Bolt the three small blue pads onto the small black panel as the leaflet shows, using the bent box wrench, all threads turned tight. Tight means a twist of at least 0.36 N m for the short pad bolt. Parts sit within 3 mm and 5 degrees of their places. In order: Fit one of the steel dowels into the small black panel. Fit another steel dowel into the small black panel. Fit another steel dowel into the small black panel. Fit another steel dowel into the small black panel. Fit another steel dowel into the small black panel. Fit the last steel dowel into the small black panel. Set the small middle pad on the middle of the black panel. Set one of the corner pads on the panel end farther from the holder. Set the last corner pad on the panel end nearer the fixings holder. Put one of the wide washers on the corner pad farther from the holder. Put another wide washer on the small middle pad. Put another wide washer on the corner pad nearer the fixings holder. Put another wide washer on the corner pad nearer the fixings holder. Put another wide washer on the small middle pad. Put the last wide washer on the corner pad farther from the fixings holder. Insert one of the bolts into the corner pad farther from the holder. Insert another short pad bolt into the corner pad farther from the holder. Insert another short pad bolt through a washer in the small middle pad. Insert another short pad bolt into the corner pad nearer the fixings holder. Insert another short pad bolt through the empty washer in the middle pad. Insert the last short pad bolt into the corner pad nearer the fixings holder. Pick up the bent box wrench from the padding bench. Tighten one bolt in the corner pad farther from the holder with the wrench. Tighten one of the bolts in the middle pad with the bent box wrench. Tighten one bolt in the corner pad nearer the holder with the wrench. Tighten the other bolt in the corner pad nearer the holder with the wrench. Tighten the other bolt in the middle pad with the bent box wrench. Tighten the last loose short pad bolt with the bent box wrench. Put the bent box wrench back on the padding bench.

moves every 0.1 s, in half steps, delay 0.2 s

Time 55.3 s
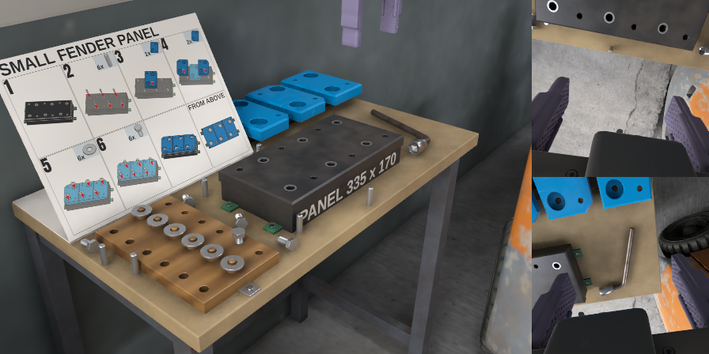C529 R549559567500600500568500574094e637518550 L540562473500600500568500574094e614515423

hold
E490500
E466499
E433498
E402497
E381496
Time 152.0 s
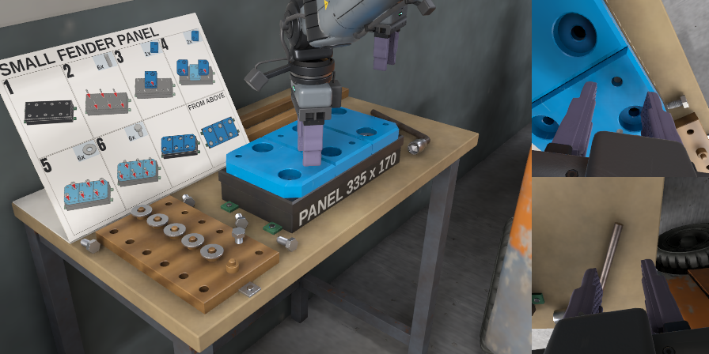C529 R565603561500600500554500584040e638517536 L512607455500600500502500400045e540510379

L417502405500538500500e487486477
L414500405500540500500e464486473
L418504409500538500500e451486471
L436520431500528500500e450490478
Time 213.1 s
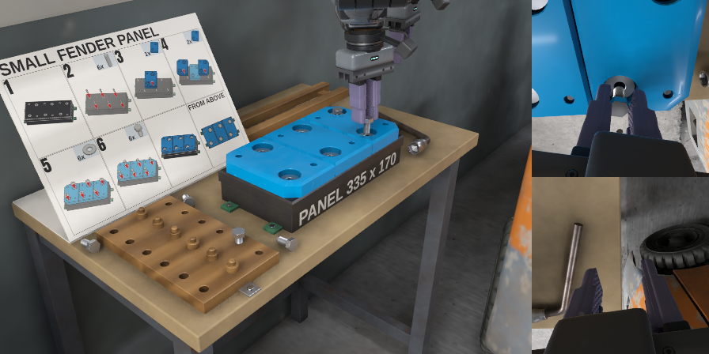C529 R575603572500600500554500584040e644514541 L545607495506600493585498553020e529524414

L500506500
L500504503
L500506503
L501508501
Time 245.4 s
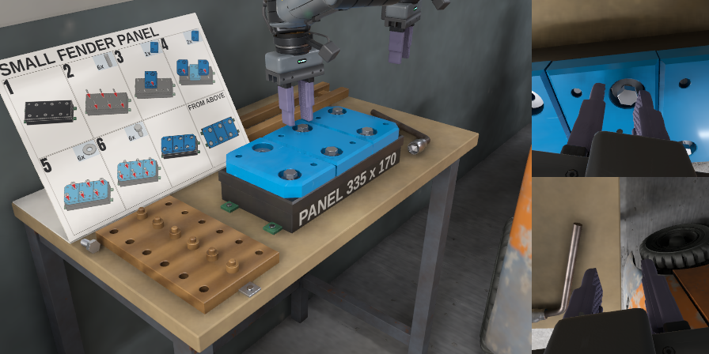C529 R575603572500600500554500584040e644514541 L511606496506600494588498547036e527525416

L402506427501542501500
L401506426501542501500
L401504426503540500500
L401504426503542500500
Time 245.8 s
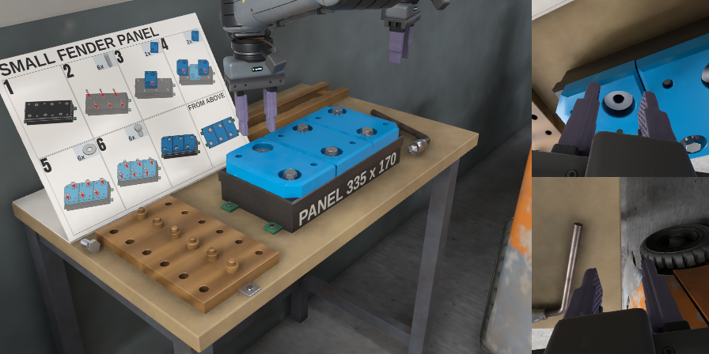C529 R575603572500600500554500584040e644514541 L490606480503600494598498518039e524524408

L402504427501542501500
L402504427503540503500e436484467
L402504427503540500500
L401504426503542500500
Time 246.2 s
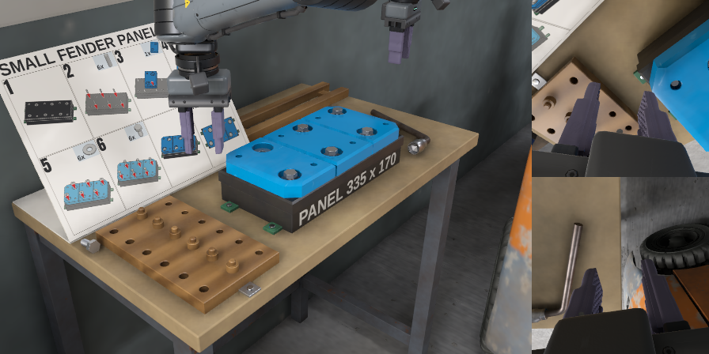C529 R575603572500600500554500584040e644514541 L468608464500600496599499486039e514521402

L402504427503542500500
L403504426503542500500
L403506429503540500500
L410510433501538499500
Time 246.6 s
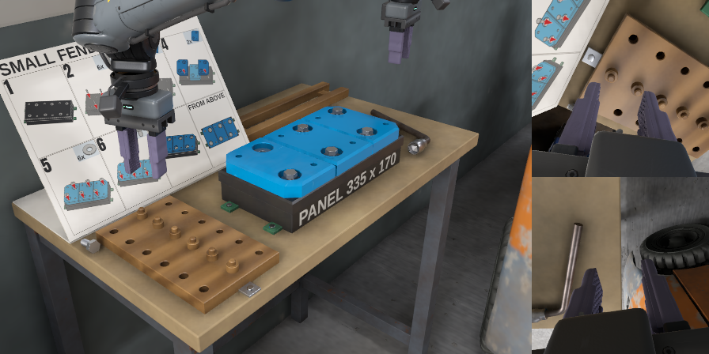C529 R575603572500600500554500584040e644514541 L446608447499600498589500454039e497514395

L437528453501528499500
L464548473503516500500
L488560490
L497556497
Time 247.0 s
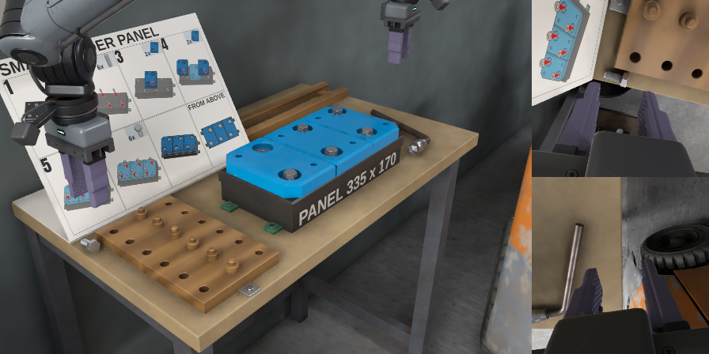C529 R575603572500600500554500584040e644514541 L431615436500600500577500436039e485509395

L500532500499500501500
L500510500
hold
hold
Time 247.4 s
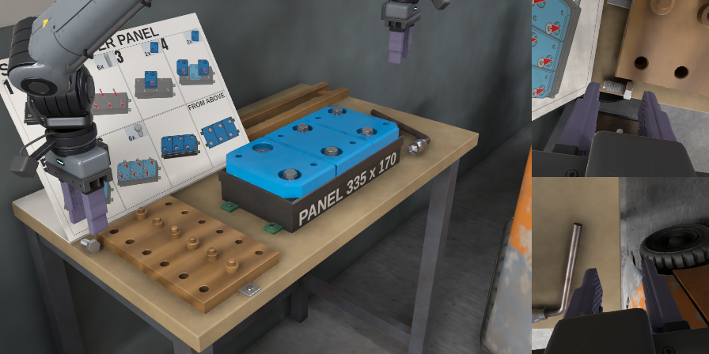C529 R575603572500600500554500584040e644514541 L431622435500600500577500436039e484510400

L496516496
L493532490
L495536494501502499500
L499534499500502500494
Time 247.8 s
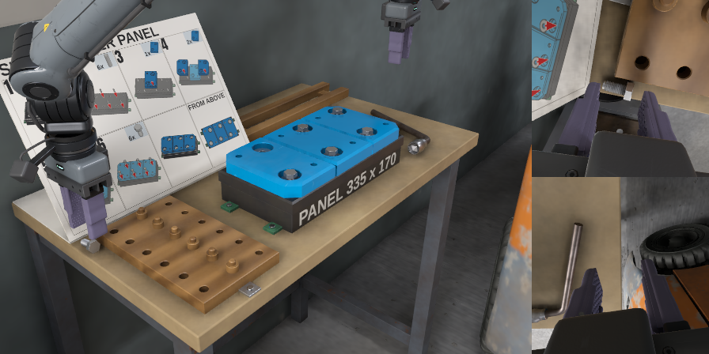C529 R575603572500600500554500584040e644514541 L430626434500600500577500436039e483511403

L500520500
hold
L499500499
hold
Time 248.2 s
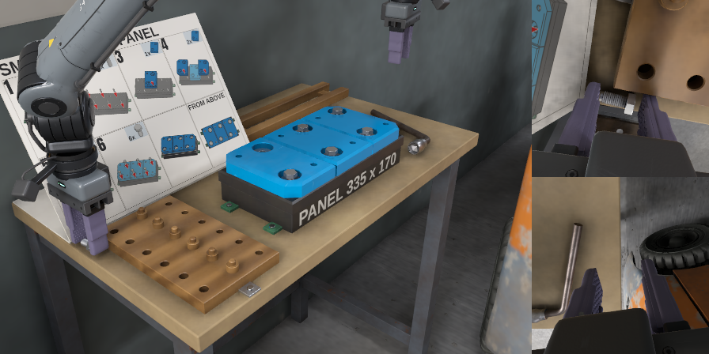C529 R575603572500600500554500584040e644514541 L430631434500600500576500435039e482511407

L500500500500500500494
hold
L500500500
hold
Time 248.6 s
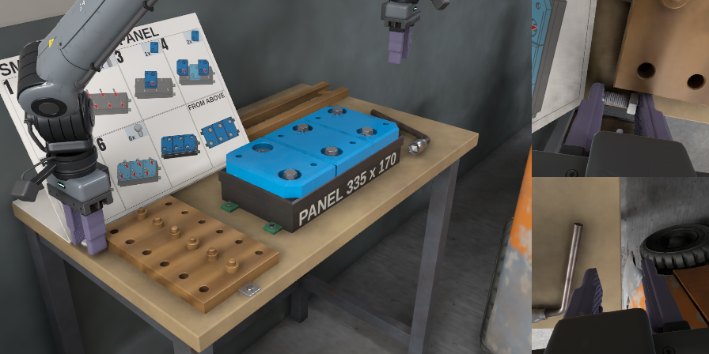C529 R575603572500600500554500584040e644514541 L430631434500600500576500435032e482511407

L500500500500500500494
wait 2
L500484500
L501466501
L508456500501504499500e518498458
L525454507500510497500
L563464523499518499500
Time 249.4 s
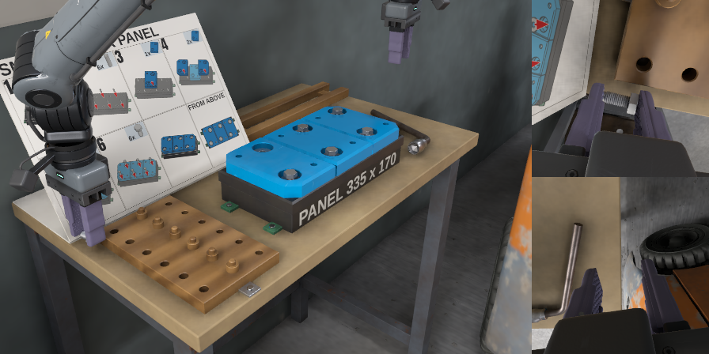C529 R575603572500600500554500584040e644514541 L431624434500600500575500434032e484511401

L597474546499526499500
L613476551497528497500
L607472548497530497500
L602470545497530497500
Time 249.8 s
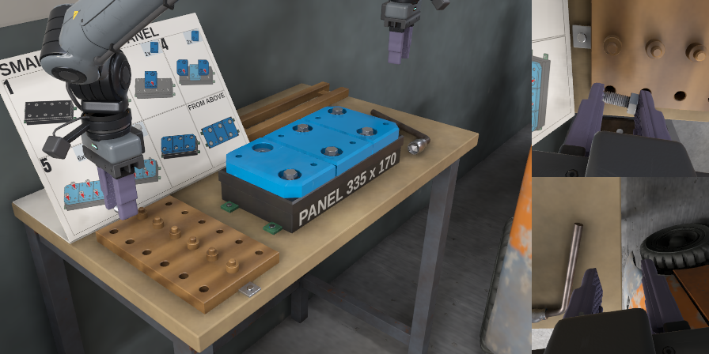C529 R576603572500600500554500584040e644514541 L449617442501600498563498422032e493511391

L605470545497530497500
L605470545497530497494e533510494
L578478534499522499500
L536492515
